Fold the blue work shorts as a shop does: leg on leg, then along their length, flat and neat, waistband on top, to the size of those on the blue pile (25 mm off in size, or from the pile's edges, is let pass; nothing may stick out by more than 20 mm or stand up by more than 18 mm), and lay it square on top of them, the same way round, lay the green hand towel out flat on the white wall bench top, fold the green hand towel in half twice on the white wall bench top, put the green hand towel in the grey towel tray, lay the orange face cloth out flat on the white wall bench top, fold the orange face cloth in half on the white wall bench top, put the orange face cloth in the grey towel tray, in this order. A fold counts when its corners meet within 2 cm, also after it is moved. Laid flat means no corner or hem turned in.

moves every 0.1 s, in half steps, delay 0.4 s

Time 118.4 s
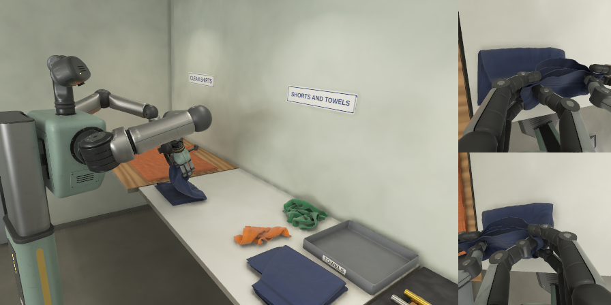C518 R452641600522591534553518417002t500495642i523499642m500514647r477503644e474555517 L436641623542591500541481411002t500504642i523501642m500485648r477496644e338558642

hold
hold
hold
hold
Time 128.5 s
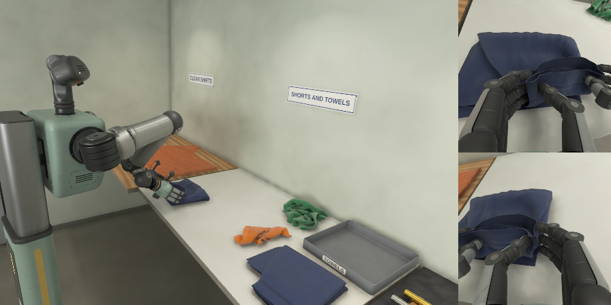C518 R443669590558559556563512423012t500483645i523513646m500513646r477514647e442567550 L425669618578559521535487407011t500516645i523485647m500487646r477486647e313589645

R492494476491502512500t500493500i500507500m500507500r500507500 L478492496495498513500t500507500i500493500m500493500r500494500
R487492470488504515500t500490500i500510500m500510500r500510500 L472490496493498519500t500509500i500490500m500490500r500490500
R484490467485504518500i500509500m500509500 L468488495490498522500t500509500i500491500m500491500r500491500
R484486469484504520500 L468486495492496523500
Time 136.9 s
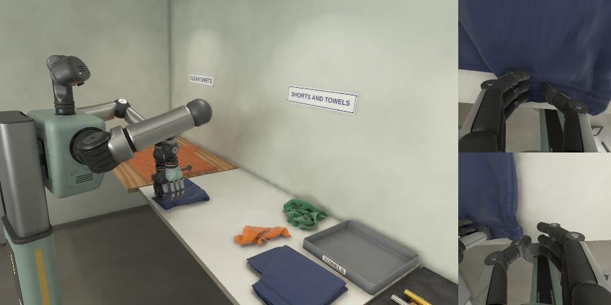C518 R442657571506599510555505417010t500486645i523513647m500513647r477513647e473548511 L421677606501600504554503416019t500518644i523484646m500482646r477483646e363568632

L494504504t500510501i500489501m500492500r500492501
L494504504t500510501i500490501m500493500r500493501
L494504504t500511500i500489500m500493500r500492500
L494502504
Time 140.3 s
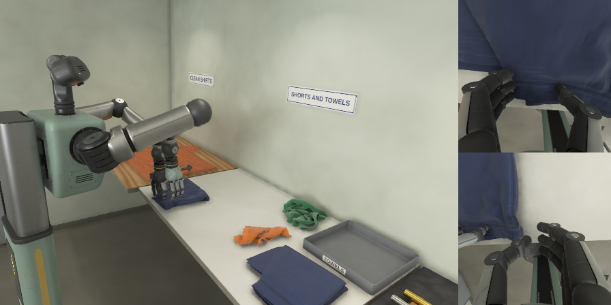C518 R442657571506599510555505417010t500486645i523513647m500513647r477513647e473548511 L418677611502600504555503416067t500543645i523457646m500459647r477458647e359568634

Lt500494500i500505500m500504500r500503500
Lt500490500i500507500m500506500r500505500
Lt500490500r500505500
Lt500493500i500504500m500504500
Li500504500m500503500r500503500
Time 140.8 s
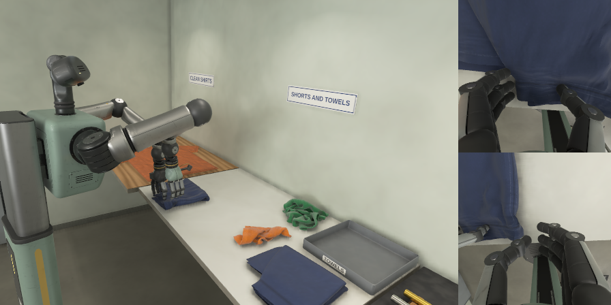C518 R442657572506599510555505417010t500486645i523513647m500513647r477513647e473548511 L417677611502600504555502416072t500547645i523452646m500458647r477457647e358568635

Lm500503500r500503500
Lt500498500
hold
hold
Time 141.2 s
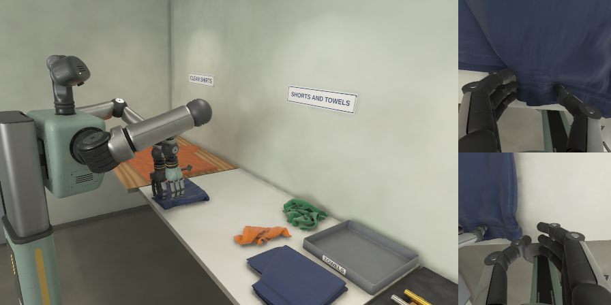C518 R442657571506599510555505417010t500486645i523513647m500513647r477513647e473548511 L418677611502600504555502416058t500539645i523459646m500463647r477462647e359568635

L496500501t500499500
R497500501 L496498501
L496496501
R495498502 L498492499499500502500
R495498502498498499500 L498490499
R495498502 L498488499
R495498502497500501500e492496510 L498486499499500502500
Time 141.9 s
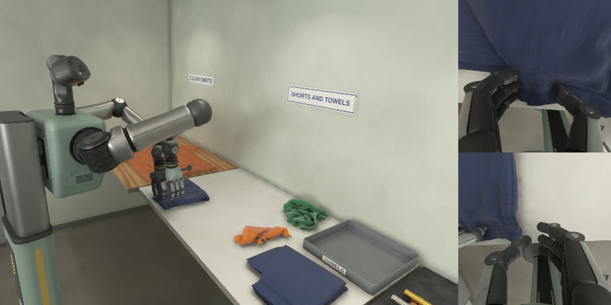C518 R442657572506599510555505417010t500486645i523513647m500513647r477513647e473548512 L417677611501600504555503416056t500539645i523461646m500466647r477465647e358568635

R494498504 L498484499497500501500
R494500506 L499482502t500496500i500503500m500502500r500502500
R493500508 L499480502t500487498i500507499m500506499r500507499
R493500508498500499500 L499480502497498501500t500478495i500512499m500511498r500512498
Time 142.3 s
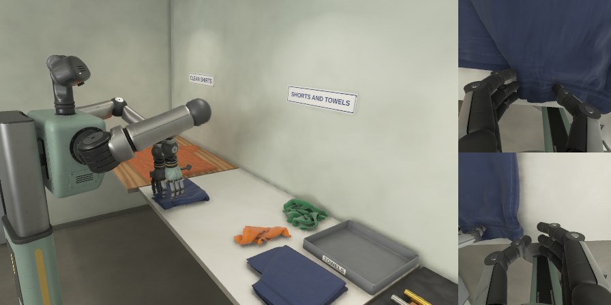C518 R441657573506599509555504417010t500486645i523513647m500513647r477513647e472548513 L417675611500600503555503416056t500539645i523461646m500466647r477465647e358567635

R493498508497500501500 L499484504t500500501i500501500m500501500r500501500
L499490502t500503502i500501501m500500501r500500501
Lt500506502i500502501r500498501
R499500497
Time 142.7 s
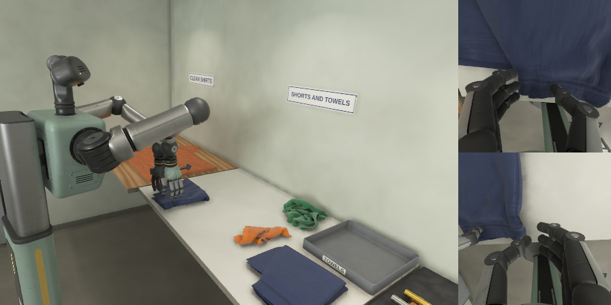C518 R440657575505600508555503417010t500486645i523513647m500513647r477513647e471548516 L417671612500600502555502417041t500529643i523467646m500471646r477471646e357565635

hold
L498498499
R498502499
R500504500
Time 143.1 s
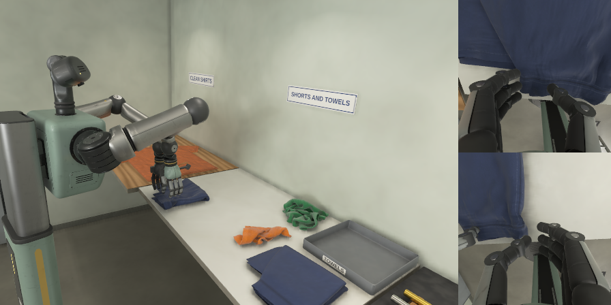C518 R440657575505600507555503417010t500486645i523513647m500513647r477513647e470548516 L417670612500600501555501417043t500531645i523469647m500471647r477470647e356564635

R500504500
R499504497
R499504497
R498504499
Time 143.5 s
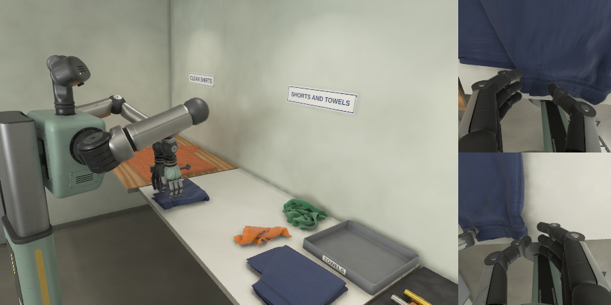C518 R440658575505600507555503417010t500486645i523513647m500513647r477513647e470548516 L417670612500600501555501417043t500531645i523471647m500471647r477471647e356564635

R498504499
R499504497
R501504498
R500504500
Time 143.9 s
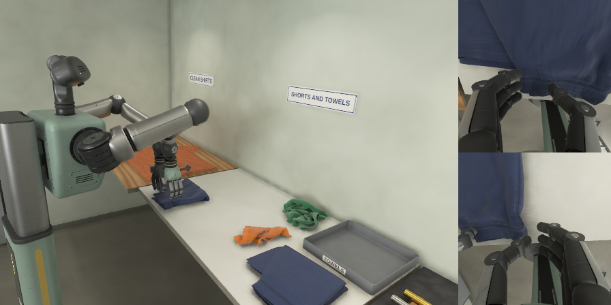C518 R440659575505600507555503417010t500486645i523513647m500513647r477513647e471549517 L417670612500600501555501417043t500531645i523471647m500471647r477471647e356564635

R498502499
R499502497
R499502497
hold
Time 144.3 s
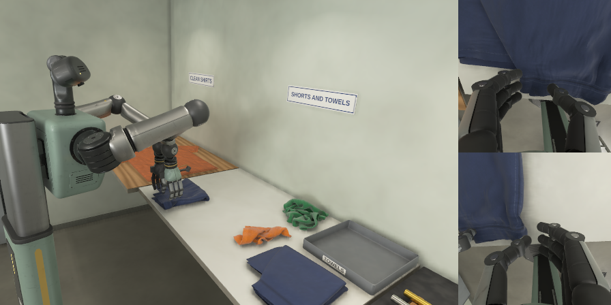C518 R440660576505600507555503417010t500486645i523513647m500513647r477513647e471550517 L417670612500600501555501417043t500531645i523471647m500471647r477471647e356564635

hold
L498498499
L499496502500498500500
R497498501 L498494506500496500500
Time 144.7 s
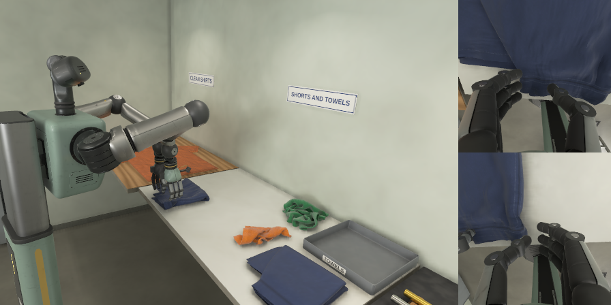C518 R440661576505600507555503417010t500486645i523513647m500513647r477513647e471550517 L417670612500600501555501417043t500531645i523471647m500471647r477471647e356564635

L497492509500494500500
R497498501 L495490513500492500500
R497496503 L496488518500490500500
R495496502 L494484521500486500500
R494496504498500499500 L494482523501484498500
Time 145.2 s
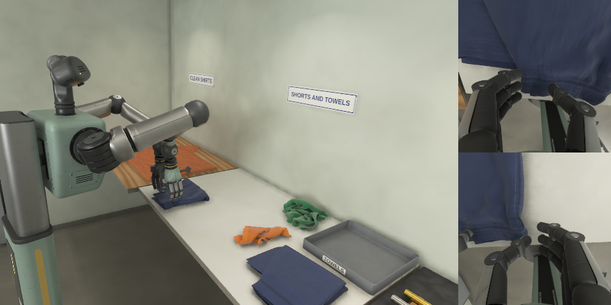C518 R440661576505600507555503417010t500486645i523513647m500513647r477513647e471550518 L417669613499600501557501418043t500531645i523471647m500471647r477471647e356564635

R494496506 L495482526501484498500
R493496508 L494480530500482500500
R492496510 L495478530500480500500
R492498510 L495478532500478500500
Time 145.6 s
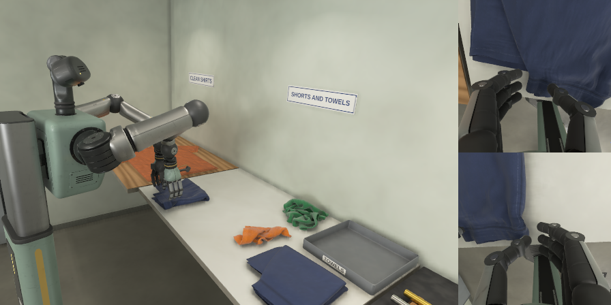C518 R439660577505600507555503417010t500486645i523513647m500513647r477513647e470550518 L416666618499600501564501423043t500531645i523471647m500471647r477471647e354563636

R492498510498502499500 L495480532500478500500
R491498512497502501500 L496482528498478499500
R488498515 L499484527500478500500
R488500517 L499486525500478500500
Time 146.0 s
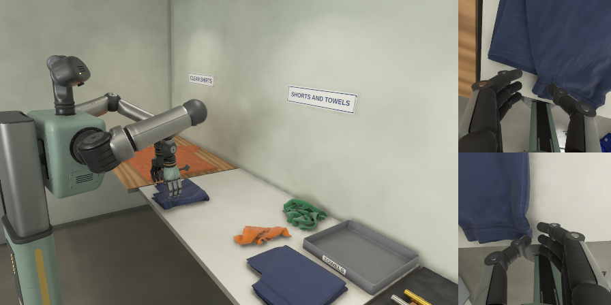C518 R438660579505600506555502417010t500486645i523513647m500513647r477513647e469550521 L416662625500600501574501433043t500531645i523471647m500471647r477471647e350561638

R487500519498500499500 L501488522500478500500
R484500520 L501490520500478500500
R484502522497500501500 L505492517500478500500
R484502522 L505494515500478500500
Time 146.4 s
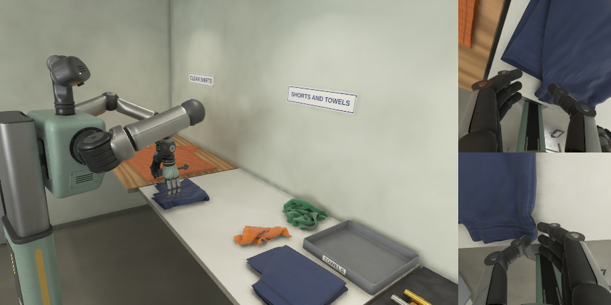C518 R436660582504600505555502416010t500486645i523513647m500513647r477513647e467551524 L415659632500600500585500447043t500531645i523471647m500471647r477471647e347561639

R484502522 L505494515500480500500
R484502520498500499500 L505494515501480498500e511488493
R486504516 L505494515501480498500e512482491
R488504515497500501500 L505494515502480501500e513490492
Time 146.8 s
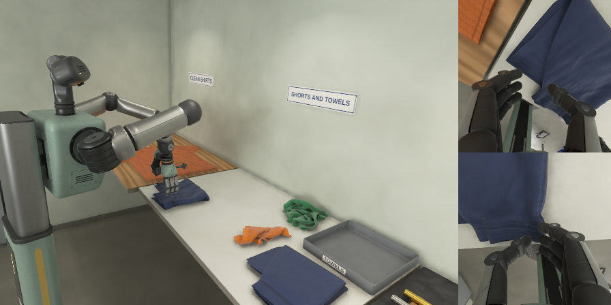C518 R433661587504600503555500416010t500486645i523513647m500513647r477513647e463552529 L416657636500600500593500462043t500531645i523471647m500471647r477471647e347561639

R492504510 L506496513502480501500
R495504507 L508496513500480500500
R496508505 L506496513500478500500
R497510503 L506494513500478500500
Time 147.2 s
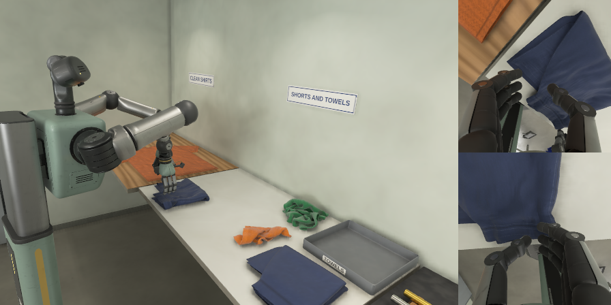C518 R429662592504600501555499416010t500486645i523513647m500513647r477513647e458554535 L418656640500600500598500479043t500531645i523471647m500471647r477471647e348558638

R497512501 L507494511500480500500
R497514501 L507496509500480500500
R498516499 L509496510500480500500
R498518499 L509496510501480498500
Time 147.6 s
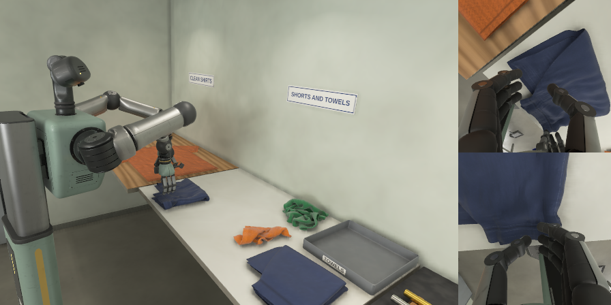C518 R428663594503600500555498416010t500486645i523513647m500513647r477513647e457555537 L419656643500600500600500493043t500531645i523471647m500471647r477471647e349559637

R498520499 L508496507503480499500
R500520500 L506498506502482501500
R500518500 L507498505500484500500
R499516497 L507498505500486500500e516494491
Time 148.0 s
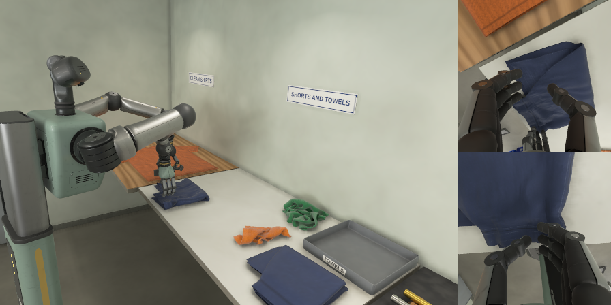C518 R428667595503600500555499416010t500486645i523513647m500513647r477513647e456558538 L421655647500600499599500510043t500531645i523471647m500471647r477471647e351560637

R499514497 L505496504500488500500e516492491
R501512498 L504496501500490500500
R501510498 L503498499500492500500
R499508497 L502498501500494500500
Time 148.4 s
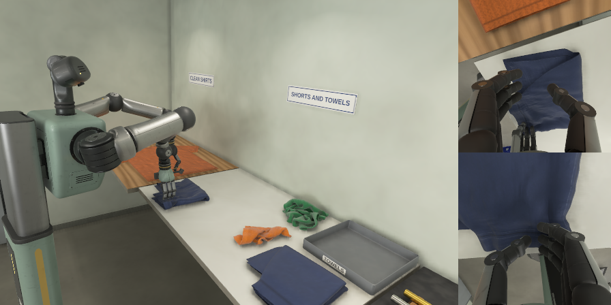C518 R428672595503600500555498416010t500486645i523513647m500513647r477513647e456561539 L423655648500600500597500523043t500531645i523471647m500471647r477471647e353560636

R499504497 L502498501500496500500
hold
hold
hold
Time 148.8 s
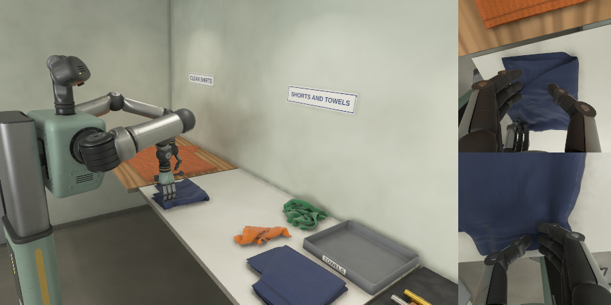C518 R428674595503600501555499416010t500486645i523513647m500513647r477513647e456562540 L424655649500600500596500529043t500531645i523471647m500471647r477471647e354560635

hold
hold
R501500496
hold
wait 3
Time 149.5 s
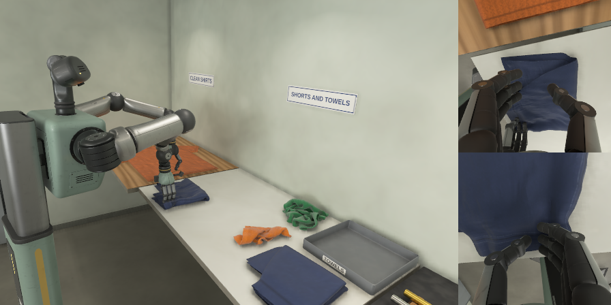C518 R428675595503600501555499416010t500486645i523513647m500513647r477513647e456563540 L424655649500600499595500530043t500531645i523471647m500471647r477471647e355560635

R501502498
R501504498
R499504497
R499502497
R499504496
R501504496
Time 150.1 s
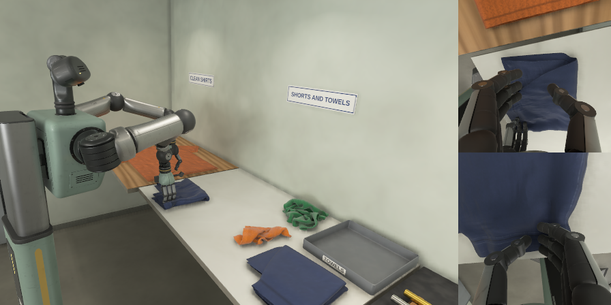C518 R428675595503600501555499416010t500485645i523513647m500513647r477513647e456563540 L424655649500600499595500530043t500531645i523471647m500471647r477471647e355560635

R501502498
R499502497
hold
R499502497t500500501
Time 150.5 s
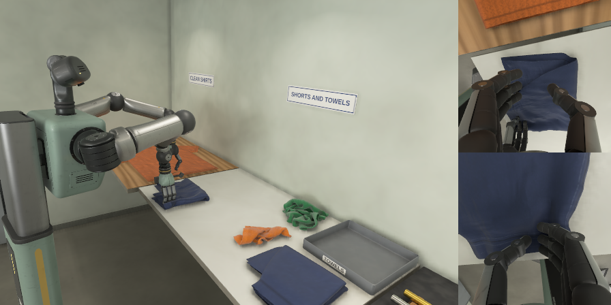C518 R428676595503600501555499416010t500486645i523513647m500513647r477513647e456564540 L424655649500600499595500530043t500531645i523471647m500471647r477471647e355560635

hold
R499504497
hold
Rt500499500
Rm500501500
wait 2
R501502496t500497500i500503500m500503500r500502499
R502502494498500499500t500496500i500504500m500504500r500503499
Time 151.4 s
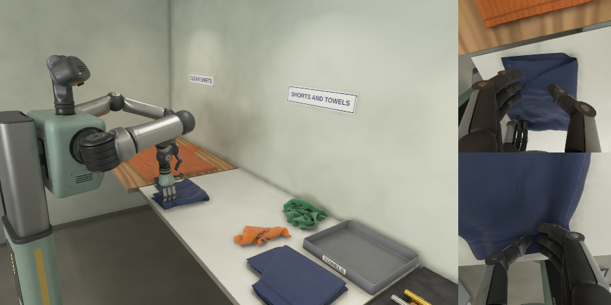C518 R428677595504600501555499416010t500485645i523513646m500513646r477513647e456564540 L424655649500600499595500530043t500531645i523471647m500471647r477471647e355560635

R503504492t500495500i500506500m500505500r500504499
R503502492498500499500t500494500i500507501m500506500r500505500
R503502492t500494500i500508501m500507501r500506501
R503504492t500493500i500509501m500508501r500507501
R503502492t500492500i500510501m500509501r500506501
R503502492t500491501i500510502m500509501r500506501
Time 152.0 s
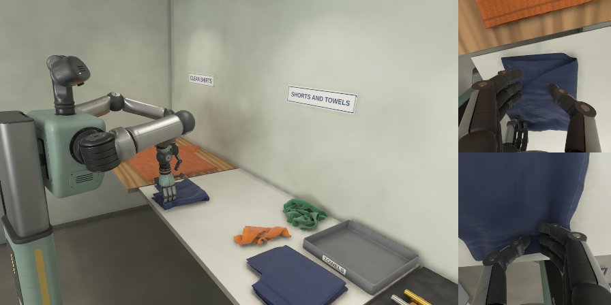C518 R429677595504600500555498416014t500483645i523514645m500515645r477515645e456564540 L424655649500600499595500530043t500531645i523471647m500471647r477471647e355560635

R503504492t500490501i500510501m500510501r500507500
R503502491t500491501i500508501
R503502492t500489501i500508501m500510501r500508501
R503504492t500490501r500507501
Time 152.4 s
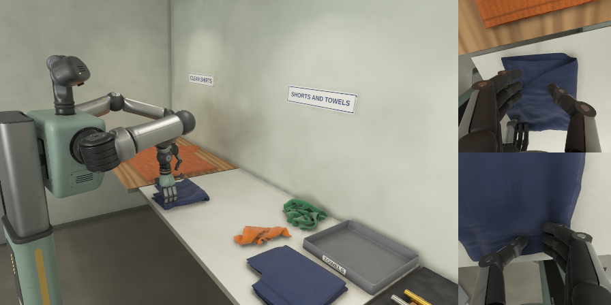C518 R429677594504600499555497416025t500478644i523522646m500521646r477521646e456564540 L424655649500600499595500530043t500531645i523471647m500471647r477471647e355560635

R503504492t500489501i500507500m500509501r500508501
R503502492t500489501
R502502494t500488501i500506500m500508501r500508500
R502504494t500489501i500503500
